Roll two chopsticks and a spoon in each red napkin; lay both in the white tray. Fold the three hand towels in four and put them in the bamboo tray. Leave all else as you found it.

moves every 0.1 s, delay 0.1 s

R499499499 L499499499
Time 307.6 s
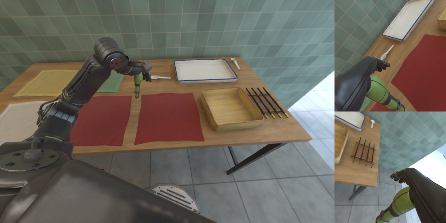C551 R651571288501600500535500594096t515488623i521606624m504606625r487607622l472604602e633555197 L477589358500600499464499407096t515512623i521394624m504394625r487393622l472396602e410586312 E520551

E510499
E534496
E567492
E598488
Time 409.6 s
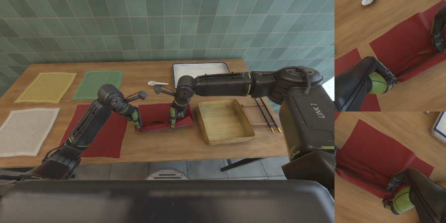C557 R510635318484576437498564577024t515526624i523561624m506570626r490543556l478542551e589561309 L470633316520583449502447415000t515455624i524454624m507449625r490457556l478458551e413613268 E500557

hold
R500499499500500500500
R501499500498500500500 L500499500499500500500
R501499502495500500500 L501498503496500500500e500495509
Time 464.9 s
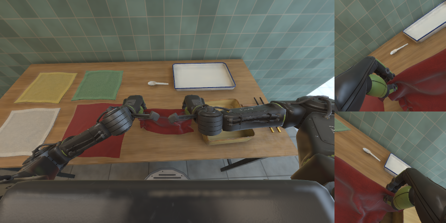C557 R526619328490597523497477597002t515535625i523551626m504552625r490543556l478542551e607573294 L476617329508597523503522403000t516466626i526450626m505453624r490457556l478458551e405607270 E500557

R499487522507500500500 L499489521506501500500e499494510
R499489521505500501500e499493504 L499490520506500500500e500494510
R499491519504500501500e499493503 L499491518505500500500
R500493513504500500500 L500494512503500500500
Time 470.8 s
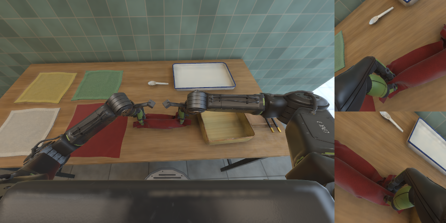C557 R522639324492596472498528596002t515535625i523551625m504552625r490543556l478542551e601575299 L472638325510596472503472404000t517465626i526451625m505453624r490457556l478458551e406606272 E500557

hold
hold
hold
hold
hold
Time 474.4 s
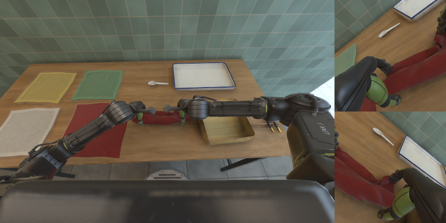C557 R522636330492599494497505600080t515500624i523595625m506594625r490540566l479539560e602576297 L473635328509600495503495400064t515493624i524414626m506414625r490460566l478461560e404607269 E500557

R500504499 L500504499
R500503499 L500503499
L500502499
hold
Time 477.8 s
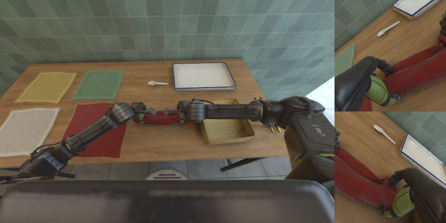C557 R522641331492600496497504600057t515511624i524580625m506585625r490540566l479539560e601578297 L473639331509600497503496400052t515486624i524419626m507419625r490460566l478461560e404608268 E500557

R500501499t500504500i500495500m500495500 L500501498500500500500t500496500i500505500m500505500
R500501498500500500500t500504500i500495500m500495500 Lt500496500i500506500m500505500
Rt500504500i500495500m500496500 Lt500496500i500506500m499505500
R501501498500500500500t500504500i500496500m500496500 L500500499500500500500t500496500i500506500
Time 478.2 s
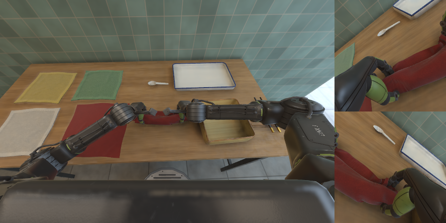C557 R522641331492600496497504600048t515515624i524575625m506580625r490540566l479539560e601579297 L473639331509600497503497400043t515482624i524425626m507423625r490460566l478461560e404608268 E500557

Rt500504500i500496500m500496500 Lt500496500i500506500m500504501
R501500498500500500500t500504500i500495500m500496501 L500501499501500500500t500496500i500506500m500504501
R500501498t500504500m500496501 Lt500496500i500507500m500504501
R500501498t500504500i500495500m500496501 Lt500495500i500507500m500505500
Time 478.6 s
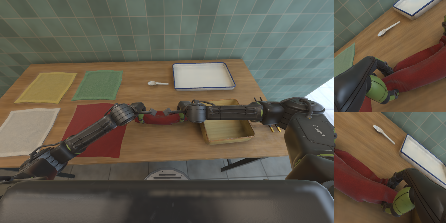C557 R522641331491600497497503600038t515519624i524570625m506575625r490540566l479539560e601579297 L473639331509600498503498400033t515478625i524433626m506428625r490460566l478461560e404608267 E500557

R500501498500500500500t500504500i500495500m500496500 Lt500495500i500507500m500505500
Rt500504500i500495500m500496500 Lt500495500i500507500m500505500
R501501498500500500500t500504500i500495500m500496500 L500500499500500500500t500495500i500507499m500505500
Rt500505500i500495500m500496501 Lt500494500i499508499m500505500
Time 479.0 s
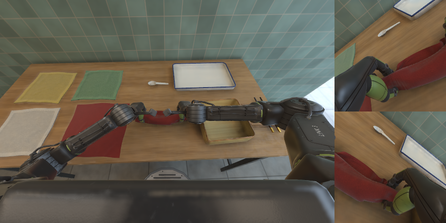C557 R522641331491600497497502600029t515524624i524564625m506570625r490540566l479539560e601579297 L473639331509600498503498400021t515473625i524441626m506434625r490460566l478461560e404608267 E500557

R500500498501500500500t500505500i500495500m500496501 L500501498t500493499i499509499m500505500
Rt500505500i500494500m500496501 L500501498501500500500t500496499i499503499m500505500
R500501498t500506500i500494500m500495500 L500501499m500505500
Ri500493499m500495500 Lt500497499m500505500
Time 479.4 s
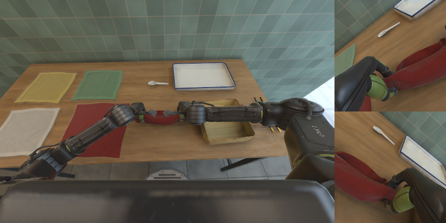C557 R522641331491600499497501600020t515527625i524559626m506565625r490540566l479539560e601579296 L473639331509600499503499400016t515473625i525444627m506440625r490460566l478461560e404608267 E500557

Rt500502499i499491499m500495500 Lm500505500
Ri499496499m500495500 Lm500505500
R500501498501500500500t500503499i499497498m500495500 Lm500506499
Rm500495500 L500501498500500500500t501493499i499503499m500502499
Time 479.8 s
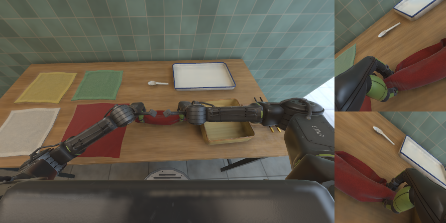C557 R522641331491600499497501600017t515525625i525555627m506559625r490540566l479539560e601579296 L473639331509600500503499400015t515473625i524444626m507444626r490460566l478461560e404608267 E500557

Rm500495500 Lt501488497i499505498m499504497r500499499l500500499
R501500498m500495500 L500501498501500500500t501483496i498507498m499506497r500500497l501500497
Rt500508498i499497499m500499499 Lt501482495i498508497m499507497
R501501498t501513497i499494498m499497497r500500498l500501498 Lr500500497l501499497
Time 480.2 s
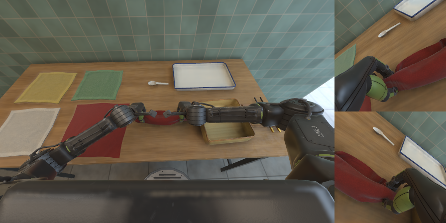C557 R522641331491600500497500600015t515525625i524555626m507555626r490540566l479539560e601580296 L473639331509600500503500400013t515472625i524445626m506444625r490460565l479461558e404608266 E500557

Rt501518496i498492498m499494497r500500497l501500497 Lr500500497l501499497
Ri498491497r500500497l501501497 Lr500500497
Rr500500497l501501497 Lr500500497l500500498
Rt501516496m500493497r500500497 Lr500500497l500500498
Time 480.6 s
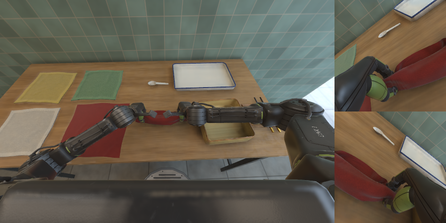C557 R522641330491600500497500600012t515528625i524554626m506556625r490540563l479539557e601580296 L473639331509600501503500400012t515472625i524445626m506444626r490460561l479460555e404608266 E500557

Rr500500497l500500498 Ll500500498
Rt501517495i498492497r500500497l500500498 Lm500507497r500499498l500499498
Rt502524493i497489496m499490496l500500498 Lt503476493i498512496m500511495
Rt502525492i497488495m499489495r500501497l500501498 Lt503475492i498512495r499499499l500499499
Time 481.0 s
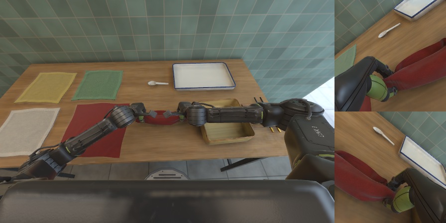C557 R522641330491600500497500600012t515528625i524554626m507555625r490540560l479540554e601580296 L473639331509600501503500400012t515472625i524445626m506444626r491460558l479460552e404608266 E500557

R500495500l500501498 L500495500i497513495r499499499l500499499
R500488501t502525492 L500488501t502475492m498511495
R500482503r500501499l500501499 L501482503499501500500t502476492m498510495r500498499
R500478504i496488495m498489495 L501479505t501486495i499507498m499506497
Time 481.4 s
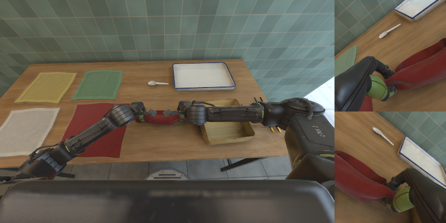C557 R522639331491600499497501600010t515528625i525553626m507554625r490541557l478541551e602579296 L473637331509600500503500400000t516464623i523449624m507448624r490459556l478459551e404607267 E500557

R500476505r499502499 L500478507500500500500t502484494i499508497m499507496r500499500l500500501
R500477507i496487495 L500477508t502483494i498508497m499508496
R500477510t503526491e500485506 L500476510t502482493i497509496m499508496
R500477511e500484506 L500477511t502481493m499509496
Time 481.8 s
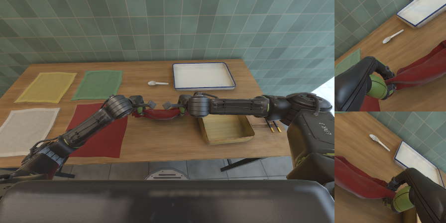C557 R522628334491600499497500600011t515528625i524553626m506554625r490543556l478542551e602573299 L473627335509600500502499400000t515464623i524450625m506449624r490457556l478458552e406605274 E500557

R500479512e499487505 L499480513i497510496l500500499
R501481513e500489504 L500482514
R501483514e499490504 L501483515501500501500t502481493i498511496
R502483516501500500500e500491503 L502483517
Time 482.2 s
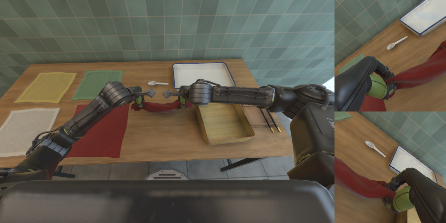C557 R522621339491600500497500600010t515528625i524553626m506554625r490543556l478542551e602568300 L473619340509600499502499400000t515463623i522449625m505450624r490457556l478458551e407602279 E500557

R503484518e499491503 L502485518501499500500m500508496
R504486519501499500500e500491502 L503486519t502480493m500509496
R504488518502499500500 L504488519502500500500
R504489519 L505489519
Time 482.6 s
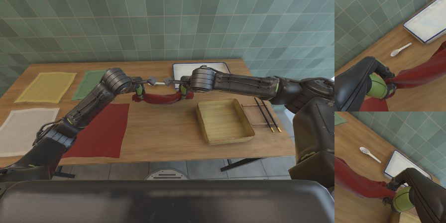C557 R523614347491600501497499600010t515528625i524553626m506554625r490543556l478542551e602564301 L474613348508600500503500400000t516463624i525450625m505451624r490457556l478458551e411599286 E500557

R504490518501500500500 L504491518502500500500t502480492i496511495
R504492517501500500500 L504492518m501509495
R502495511 L503495512
R501497504501500500500 L501497504501500500500
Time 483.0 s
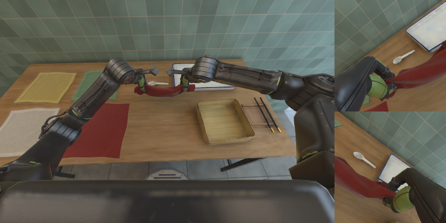C557 R525611356491600502497497600010t515528625i524553626m506554625r490543556l478542551e601562302 L476609357508600503503502400000t516463624i524450625m505451625r490457556l478458551e415597291 E500557

Li496512495
Lt501479492
hold
hold
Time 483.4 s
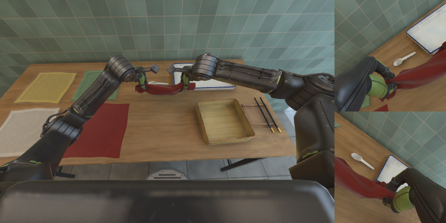C557 R525610357491600503497496600010t515528625i524553626m506554625r490543556l478542551e601562302 L476609358508600503503503400000t516463624i524450626m507451625r490457556l478458551e416596291 E500557

hold
hold
hold
hold
hold
L500499499
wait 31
B501495500
B503485501
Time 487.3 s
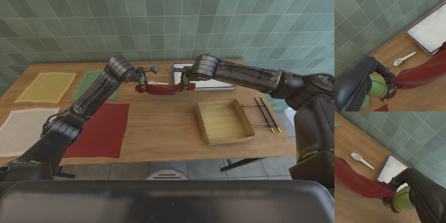C557 R526610357491600503497496600010t515528625i524553626m506554625r490543556l478542551e602562302 L476609358508600503503503400000t516463624i524450626m507451625r490457556l478458551e416597291 E500557

B506472501
B508462502
R506500500 B510453502
B511447502
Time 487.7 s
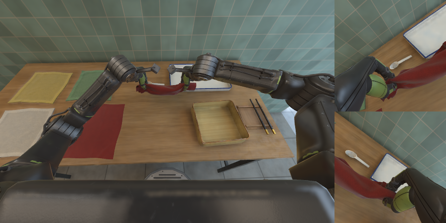C557 R527610357492600503497496600010t515528625i524553626m506554625r490543556l478542551e604562302 L477609358509600503503503400000t516463624i524450626m507451625r490457556l478458551e418597292 E500557

B511443502
B512442503
B512443503
B511446502
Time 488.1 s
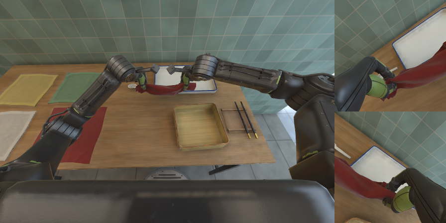C557 R525610357491600503497496600010t515528625i524553626m506554625r490543556l478542551e604562303 L476609358508600503503503400000t516463624i524450626m507451625r490457556l478458551e418597292 E500557

B509452502
B508461502
B506471501
B504481501
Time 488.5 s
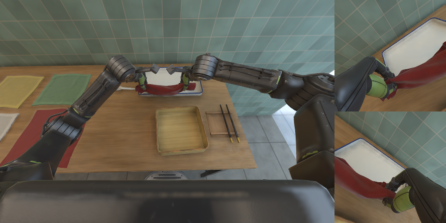C557 R525610357491600503497497600010t515528625i524553626m506554625r490543556l478542551e600562302 L475609358508600503503503400000t516463624i524450626m507451625r490457556l478458551e415597291 E500557

hold
hold
hold
hold
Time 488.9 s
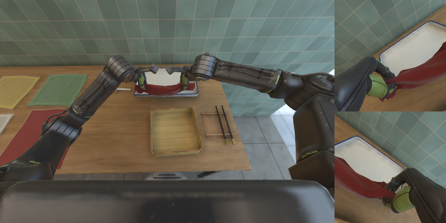C557 R525610357491600503497496600010t515528625i524553626m506554625r490543556l478542551e600562302 L475609358508600503503503400000t516463624i524450626m507451625r490457556l478458551e414597291 E500557

hold
hold
hold
hold
